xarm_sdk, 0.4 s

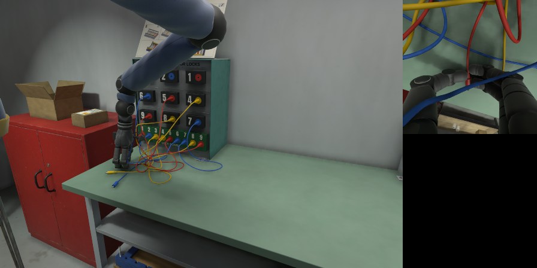R 674 96 5, -4 10 -99, -92 -39 0, 2, tips 0 -15 159, 15 6 161, -15 12 160. Base. Camera -42 -608 464, 86 40 -31, 42 -91 1
arm.set_servo_cartesian([673.6, 95.6, 5.0, 179.9, 6.1, -66.8])
arm.set_gripper_position(10)
arm.move_thumb(0.0, -15.5, 159.2)
arm.move_index(15.2, 6.2, 160.8)
arm.move_middle(-15.2, 11.6, 160.1)
base.move(0.0, 0.0, 0.0)

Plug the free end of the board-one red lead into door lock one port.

arm.set_servo_cartesian([673.3, 95.9, 5.5, 179.9, 6.1, -66.8])
arm.set_gripper_position(1)
arm.move_thumb(0.0, -10.7, 157.4)
arm.move_index(15.2, 5.6, 159.0)
arm.move_middle(-15.2, 6.7, 158.9)
